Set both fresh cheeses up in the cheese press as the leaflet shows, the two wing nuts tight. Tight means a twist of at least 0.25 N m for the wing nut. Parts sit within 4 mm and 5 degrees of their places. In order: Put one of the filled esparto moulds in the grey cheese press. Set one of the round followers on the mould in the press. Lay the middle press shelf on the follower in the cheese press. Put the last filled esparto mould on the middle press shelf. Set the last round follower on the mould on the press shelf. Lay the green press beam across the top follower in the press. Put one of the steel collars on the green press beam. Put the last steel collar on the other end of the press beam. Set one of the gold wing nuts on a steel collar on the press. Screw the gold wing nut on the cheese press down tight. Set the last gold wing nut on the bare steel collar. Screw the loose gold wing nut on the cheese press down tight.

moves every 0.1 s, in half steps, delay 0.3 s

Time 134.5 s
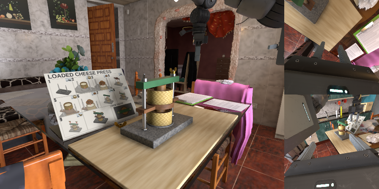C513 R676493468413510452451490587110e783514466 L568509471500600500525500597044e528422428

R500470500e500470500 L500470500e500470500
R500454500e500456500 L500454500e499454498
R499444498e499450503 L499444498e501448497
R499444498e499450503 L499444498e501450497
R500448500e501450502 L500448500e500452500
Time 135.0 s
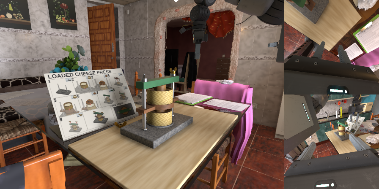C513 R676488469413510452451490587110e783509466 L568503471500600500525500597044e528417428

R502454499e500454500 L502454499e500454500
R500460500e501458497 L503462501e499458503
R500476500e500468496 L500476500e500470504
R500492500
hold
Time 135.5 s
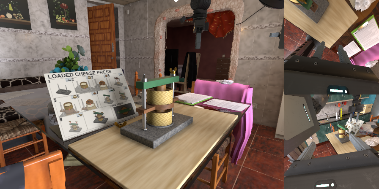C513 R676475468413510452451490587110e783497466 L568491471500600500525500597044e528405428

L500500500
hold
hold
L482508493500500500497
L459520485500498500500
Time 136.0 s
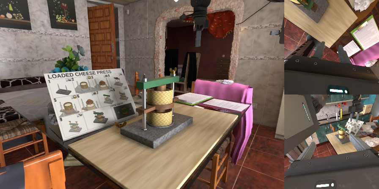C513 R676474469413510452451490587110e783495466 L568490471500600500525500597044e528404428

L435534476500494500500
L417540470500492500500
L407546466500492500500
L402548464500492500500e452552434
L402550464501490502500e457552431
L402548464501490502500e462554432
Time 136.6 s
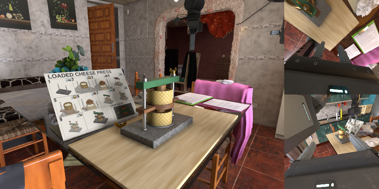C513 R676474469413510452451490587110e783495466 L555497466501600500521500598044e518413418

L402550464501490502500e467558434
L399550463501492502500e472558436
L399550463501492502500e478556440
L399550463501490502500
L401548467501490502500
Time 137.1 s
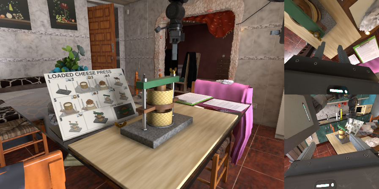C513 R676474468413510452451490587110e783495466 L531509457501600500513500599041e509427400

L400550465501490502500e490556456
L400550465499490503500e490552463
L399550463499490503500e494542472
L398548466501490502500e497530484
L399548468501490502500
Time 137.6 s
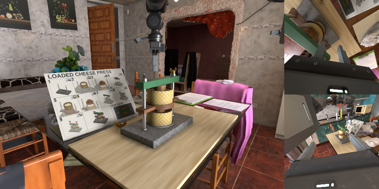C513 R676474468413510452451490587110e783495466 L506522447501600500506500600041e506441388

L401550467501492502500
L401554467501492502500
L406558469501490502500
Re498500501 L412566473501490502500e503524538
L437582479501490502500
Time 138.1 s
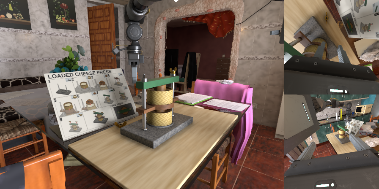C513 R676474468413510452451490587110e783495466 L482535437501600499498501600041e506446387

L464598483501492502500
L495602485501492502500
L516596482503492501500
L524580485503492501500
L519562488
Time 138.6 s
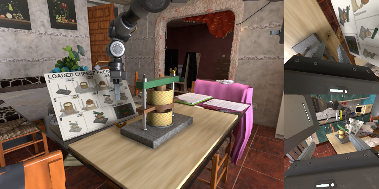C513 R676474469413510452451490587110e783495466 L466555430501600499490501599041e507454396

L511536495
hold
hold
hold
hold
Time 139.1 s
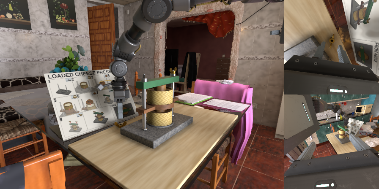C513 R676474468413510452451490587110e783495466 L470570427500600500486500599041e507459397

L500520500
L498542501500502500500
L500554500500504500500
L499548503500504500500
L500536500
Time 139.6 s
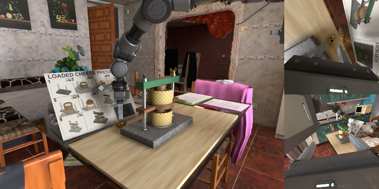C513 R676474468413510452451490587110e783495466 L470572427500600500485500599041e508462399

L500524500
L501514497
hold
hold
L501498502500500500460
